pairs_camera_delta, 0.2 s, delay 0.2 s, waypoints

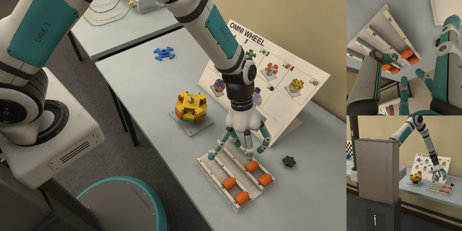R 229 101 693, 24 85 47, 50 31 -81, 57, tips 0 -36 147, 109 -35 133, 22 30 147, -22 30 147, -111 -36 131. Base. Camera 711, -5 -63 -77

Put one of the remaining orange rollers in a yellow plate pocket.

position x=+14 y=+22 z=+18 rotation rx=-4.3 ry=+1.8 rz=-1.8 grip=-9 thumb thumb_x=+0 thumb_y=+5 thumb_z=-1 index index_x=+4 index_y=-1 index_z=-4 middle middle_x=-3 middle_y=-4 middle_z=-1 ring ring_x=+3 ring_y=-4 ring_z=-1 little little_x=-2 little_y=+0 little_z=-2 | base forward=-1 left=+0 turn_left=+0.0
